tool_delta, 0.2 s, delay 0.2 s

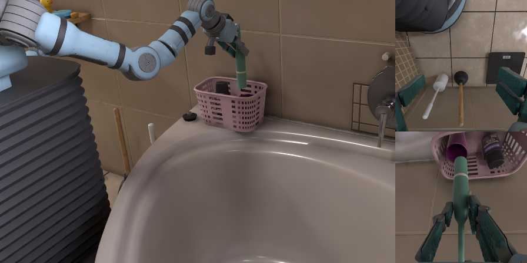R 79 478 1483, 44 72 54, -76 -1 65, 28. L -573 677 1605, 0 100 0, -81 0 58, 120. Camera 740, -5 45 89, 99 10 0

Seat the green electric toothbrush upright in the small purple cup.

R547489558502499500472 L500500500500500500500
